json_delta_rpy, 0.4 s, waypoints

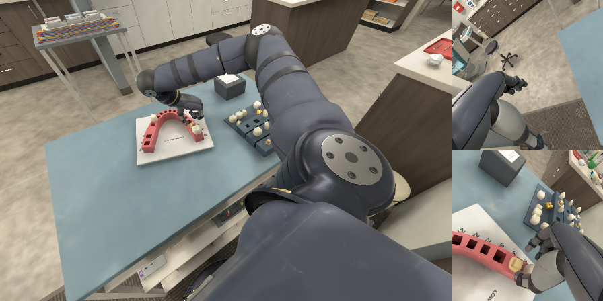R 524 -392 88, -1 0 -100, -32 -95 0, 23, tips 15 20 124, 15 74 126, 6 43 74, -10 41 65, -21 40 59. L 460 240 310, 0 0 -100, -100 0 0, 96, tips 15 12 123, 21 -106 124, 4 -106 125, -13 -107 122, -28 -104 102. Base. Head -52 52. Camera 97 -59 567, 38 -48 -79, -78 -62 0

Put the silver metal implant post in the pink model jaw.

{"right": {"position": {"x": -26.4, "y": -22.7, "z": 29.7}, "rotation": {"roll": 0.0, "pitch": 0.0, "yaw": 10.0}, "grip": 0.25, "thumb": {"thumb_x": 0.1, "thumb_y": -0.7, "thumb_z": 0.0}, "index": {"index_x": 0.1, "index_y": -0.2, "index_z": -0.1}, "middle": {"middle_x": -0.2, "middle_y": 0.3, "middle_z": 0.1}, "ring": {"ring_x": 0.0, "ring_y": -0.9, "ring_z": 0.4}, "little": {"little_x": 0.0, "little_y": -0.9, "little_z": 0.7}}, "left": {"position": {"x": -0.3, "y": -0.2, "z": 0.1}, "rotation": {"roll": 0.0, "pitch": -0.1, "yaw": 0.0}}, "base": {"forward": 0.1, "left": 0.0, "turn_left": 0.0}}
